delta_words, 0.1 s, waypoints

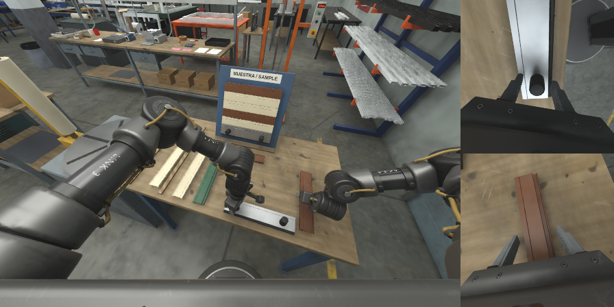R 352 652 313, 18 82 54, 95 0 -31, 76. L 28 644 265, 0 100 0, -56 0 -83, 56. Base. Head 0 49. Camera 678, 0 75 66, 100 0 0

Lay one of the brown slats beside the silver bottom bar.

R left 1 down 8 tipaway 0 close 40 L left 1 tipaway 0 B500500500 E498502
